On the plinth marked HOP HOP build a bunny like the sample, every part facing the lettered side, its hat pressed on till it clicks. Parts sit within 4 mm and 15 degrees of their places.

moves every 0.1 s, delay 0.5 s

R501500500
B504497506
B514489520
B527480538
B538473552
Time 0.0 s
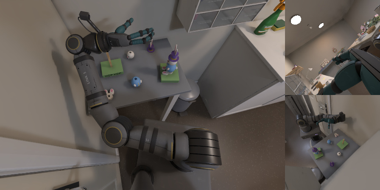C563 R496571350573491567566487426081t513490603i518589604m503590605e478612274

R503500503 B543469560
B542470559
B536475550
B524483534
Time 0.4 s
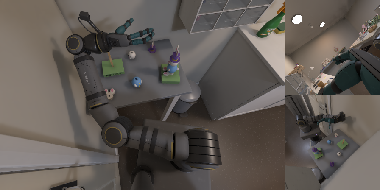C563 R496570350573491567566487426081t513490603i518589604m503590605e479612274

B511492516
hold
hold
hold
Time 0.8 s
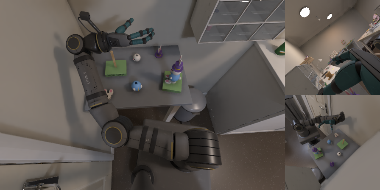C563 R496571350573491567566487426081t513490603i518589604m503590605e477612273

hold
hold
Ri499500500m500493500
Ri497500500m500474495
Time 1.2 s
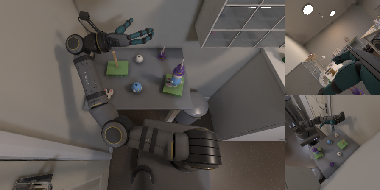C563 R496571350573491567566487426081t513490603i518589604m503590605e479612274

Ri496500500m501455478
Ri496500500m502457461
Rm501474464
Rm500492482
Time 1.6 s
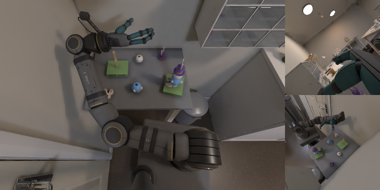C563 R496571350573491567566487426081t513490603i518589604m503589605e478612274

Rm501498492
hold
R502500503500499500500t500503501i500497501
R507503511499495501500t500505501i500495501m500500499
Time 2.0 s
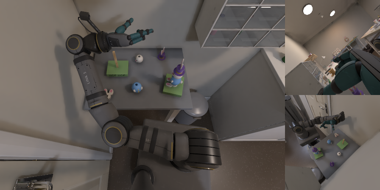C563 R496571350573491567566487426062t513490603i514588604m504540576e478612274

R513507522498490502500t500504501i500495501
R516513533497484503500t500505500i500496500
R517517540496480504500t500503501i500501500
R516521544496478504500t500508501i500498500m500500498
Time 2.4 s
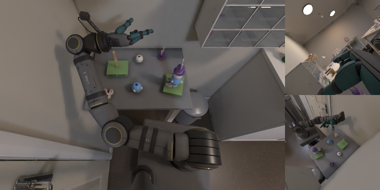C563 R496571350573491567566487426060t513490603i513587604m505536563e478612274

R515523544495477504500t500502500i500502499m500501500
R512524542495477504500t500504501i500501500m500500499
R510523538494477504500t500498499i500504499m500500501
R508523535494477503500t500502500i500499500
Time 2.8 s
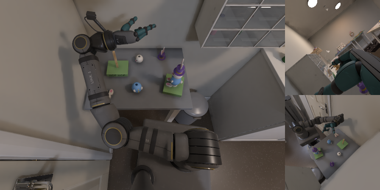C563 R500574358564494577576487436049t513496604i513578607m505536562e478613273

R506523532494476502500t500507500i500492501m500500498
R504522529494476502500t500513501i500489501
R503522525494477502500i500492500m500500497
R501521522494477502500t500492499i500510497m500500502
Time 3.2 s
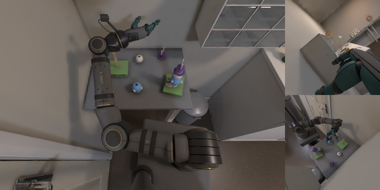C563 R503582374541502591591488460047t513500605i513580606m505537562e478614271

R499521518494477501500t500494499i500512498m500500502
R496520515494476500500t499503499i499501498m500500503
R494520511493477500500t500503499i500501498m500500501
R493518508493477499500t500496499i500506497
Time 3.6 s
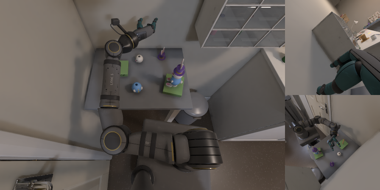C563 R504591386513510599599489488032t513508606i513568608m505537560e478614268

R491517505494477499500t500490499i500511498
R490515503494477498500t500491500
R490514502494477498500
R489512501494477498500
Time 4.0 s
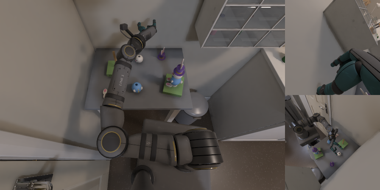C563 R502598392485517597598490517034t513507605i513571608m505537562e477607265

R488511500494477498500
R486509498494477497500
R486507497494477497500e536460520
R486505497495477496500e535467520
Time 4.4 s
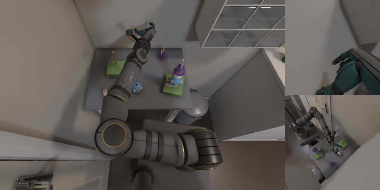C563 R498605394460525588589490544047t513499604i513580605m505537562e480589264

R486503497495477496500e534473520
R486502497496476496500e532478519
R486500496496476496500e529483518
R487499496496477495500e525488517
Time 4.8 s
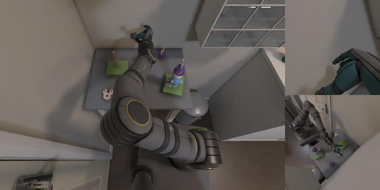C563 R492609393438532572573491567049t513497605i513581605m505537562e490568270

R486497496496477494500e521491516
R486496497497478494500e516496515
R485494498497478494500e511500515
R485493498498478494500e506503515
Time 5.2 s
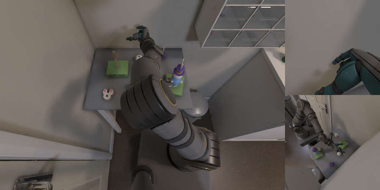C563 R486611391422538550551492586049t513497605i513581605m505537562e502558277

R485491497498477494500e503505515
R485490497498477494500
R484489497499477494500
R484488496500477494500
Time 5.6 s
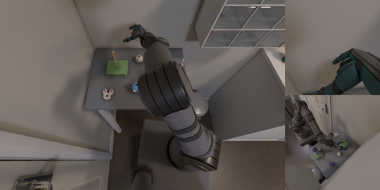C563 R479610388414545525524493597049t513497605i513581605m505537562e509555283

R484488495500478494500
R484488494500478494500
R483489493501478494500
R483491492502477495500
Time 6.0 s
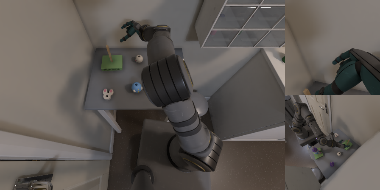C563 R473607387415552499496494600049t513497605i513581605m505537562e511556288

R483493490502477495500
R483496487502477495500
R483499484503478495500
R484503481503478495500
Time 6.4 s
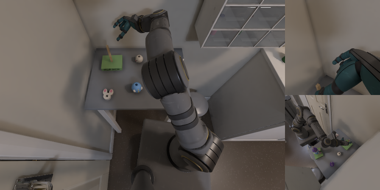C563 R467603384423559476468496595049t513497605i513581605m505537562e511560294

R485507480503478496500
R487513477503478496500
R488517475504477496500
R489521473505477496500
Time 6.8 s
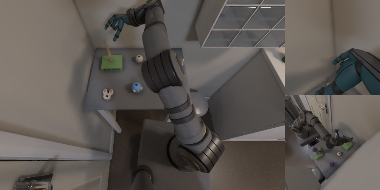C563 R461601379437565458442496581049t513497605i513581605m505537562e511565300

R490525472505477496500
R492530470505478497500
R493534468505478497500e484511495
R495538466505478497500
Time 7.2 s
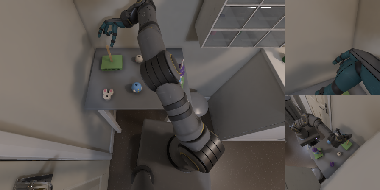C563 R456605371454570445422497562049t513497605i513581605m505537562e510570304

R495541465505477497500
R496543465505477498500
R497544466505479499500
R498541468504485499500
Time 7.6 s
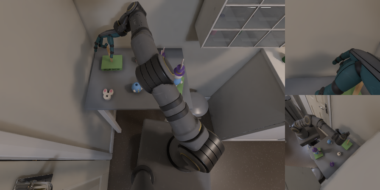C563 R453615360474576440407498538049t513497605i513581605m505537562e507574305

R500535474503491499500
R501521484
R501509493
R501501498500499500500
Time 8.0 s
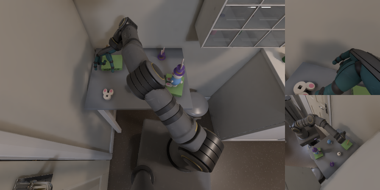C563 R452630348493580440401499510049t513497605i513581605m505537562e501578302

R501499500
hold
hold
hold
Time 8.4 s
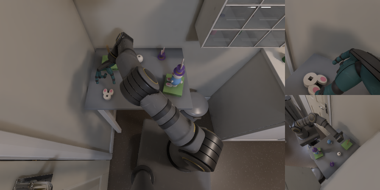C563 R452641340500582443400500499049t513497605i513581605m505537562e497579298

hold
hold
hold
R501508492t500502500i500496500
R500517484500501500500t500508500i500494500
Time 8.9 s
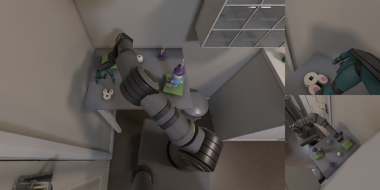C563 R451641339501582443400500499049t513497605i513581605m505537562e496579298

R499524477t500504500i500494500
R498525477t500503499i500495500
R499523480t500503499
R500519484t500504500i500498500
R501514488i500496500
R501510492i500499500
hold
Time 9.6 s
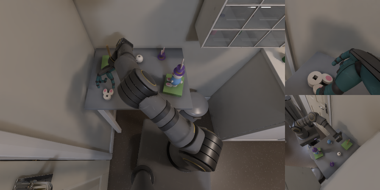C563 R451646335500582443400500499041t513503605i513575605m505537562e495578295

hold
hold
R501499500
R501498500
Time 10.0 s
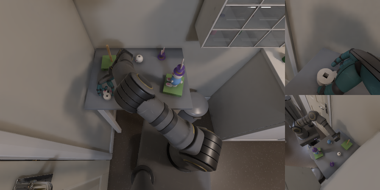C563 R451654329500582443400500500036t513506604i513572605m505537562e493578292

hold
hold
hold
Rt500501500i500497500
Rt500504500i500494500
